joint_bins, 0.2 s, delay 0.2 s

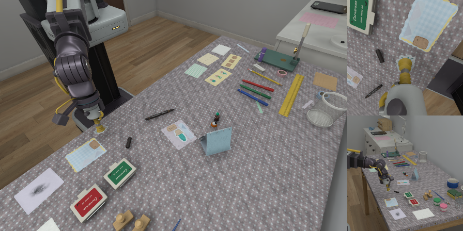R joints 30 83 26 26 0 -67 26, 557 -286 57, 24 -13 -96, -81 -57 -13, 0. Torso joints 560. Camera 933 -381 490, -42 50 -76, 77 64 0

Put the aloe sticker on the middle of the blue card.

134 125 141 141 128 112 141 0 128
